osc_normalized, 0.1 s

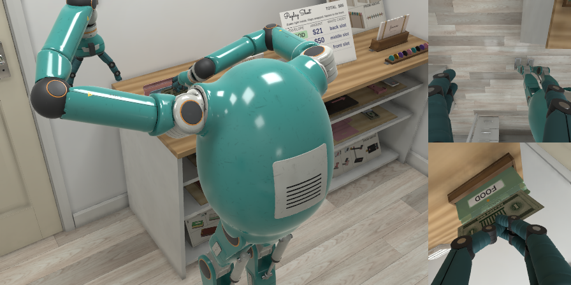R 504 10 156, 74 6 -67, 25 90 36, 0, tips 0 -1 143, 12 2 145, -12 3 146. L 284 388 392, 0 1 -100, 1 -100 -1, 126, tips 0 75 145, 12 -74 147, -12 -74 147. Base. Camera -891 679 1059, 69 -41 -60, -50 -87 2

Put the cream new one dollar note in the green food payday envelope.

[0.020, 0.003, -0.023, 0.000, 0.000, 0.000, 1.00, 0.000, 0.000, 0.000, 0.000, 0.000, 0.000, 0.000, 0.000, 0.000, 0.000, 0.000, 0.000, 0.000, 0.000, 0.000, -1.00, 0.000, 0.000, 0.000, 0.000, 0.000, 0.000, 0.000, 0.000, 0.000, 0.000, 0.000, 0.000]
